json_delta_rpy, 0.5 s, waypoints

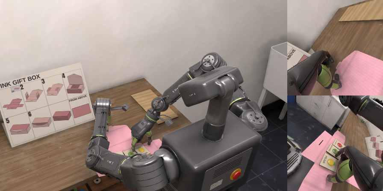R 423 -14 25, -3 -2 -100, 2 100 -2, 46, tips 15 5 125, 15 88 125, 6 44 74, -10 40 66, -22 39 60. L 631 57 14, -8 4 -100, -89 45 9, 26, tips 16 -18 106, 16 -75 108, 6 -43 74, -10 -40 66, -21 -39 59. Base. Camera -503 637 1166, 66 -46 -60, -54 -84 5

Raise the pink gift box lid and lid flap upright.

{"right": {"position": {"x": -1.1, "y": -0.7, "z": -7.1}, "rotation": {"roll": -1.4, "pitch": 0.2, "yaw": 0.0}, "grip": 0.50, "thumb": {"thumb_x": 0.4, "thumb_y": -0.5, "thumb_z": 0.1}, "index": {"index_x": -0.9, "index_y": 4.9, "index_z": 0.0}, "middle": {"middle_x": 0.0, "middle_y": 0.1, "middle_z": 0.0}, "ring": {"ring_x": 0.0, "ring_y": 0.1, "ring_z": 0.0}, "little": {"little_x": 1.1, "little_y": 0.0, "little_z": -0.4}}, "left": {"position": {"x": -4.8, "y": -0.4, "z": -19.0}, "rotation": {"roll": -0.4, "pitch": -1.0, "yaw": 0.0}, "thumb": {"thumb_x": -0.1, "thumb_y": -0.6, "thumb_z": 0.0}, "index": {"index_x": 0.1, "index_y": 0.2, "index_z": 0.5}, "middle": {"middle_x": 0.0, "middle_y": -0.3, "middle_z": -0.3}, "ring": {"ring_x": -0.1, "ring_y": 0.0, "ring_z": 0.4}, "little": {"little_x": 0.3, "little_y": 0.0, "little_z": 0.1}}}
